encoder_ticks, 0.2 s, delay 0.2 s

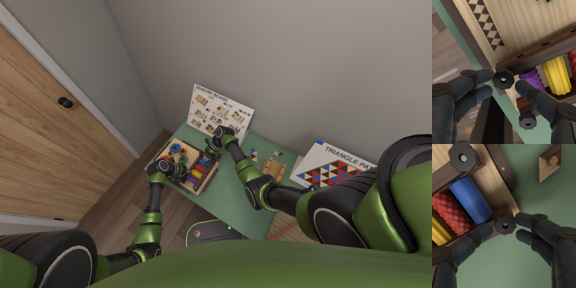R joints -12 15 64 39 -88 73, 506 -62 97, 2 0 -100, 41 -91 1, 27, tips 0 -22 145, 12 21 146, -12 22 146. L joints -5 -8 91 38 -71 103, 421 130 97, -1 1 -100, 29 -96 -2, 26, tips 0 22 145, 12 -21 146, -12 -21 146. Torso joints 837. Base. Camera 99 -10 1025, 48 -8 -88, -16 -99 0
1912,2214,2777,2487,1042,2874,27,0,-22,145,12,21,146,-12,22,146,1993,1958,3081,2485,1241,3215,26,0,22,145,12,-21,146,-12,-21,146,837,0,0,2048

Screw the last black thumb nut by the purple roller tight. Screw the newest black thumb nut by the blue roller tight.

1878,2330,2574,2328,878,2477,24,0,-20,145,12,19,146,-12,19,146,1921,1902,3102,2262,1558,3753,23,0,21,145,12,-19,146,-12,-19,146,837,0,0,2048
